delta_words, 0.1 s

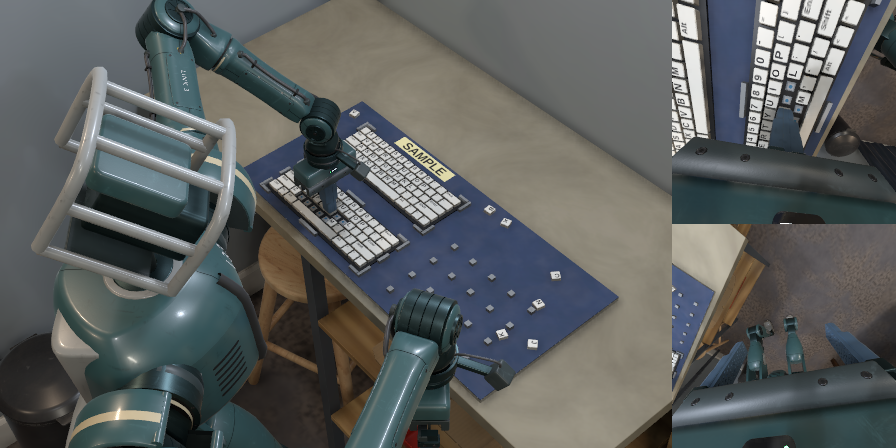R 36 1106 699, 0 100 0, -5 0 -100, 110. L -111 1362 1343, 0 100 1, -79 0 -61, 0. Base. Camera 1395, -5 72 69, 100 7 0

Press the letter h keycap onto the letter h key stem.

R right 0 L down 10 tipaway 0 open 1 B500500500
